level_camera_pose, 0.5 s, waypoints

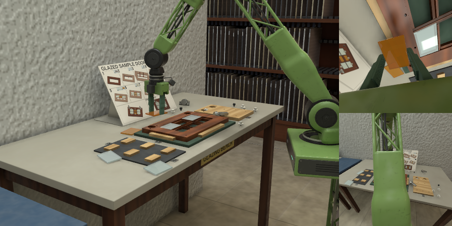R -57 435 1704, 0 100 0, 71 0 -71, 56. Base. Camera 497, 0 25 97, 100 0 0
R486609676500600500571500429056 B500500500

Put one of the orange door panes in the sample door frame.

R510614676501600500581499441050
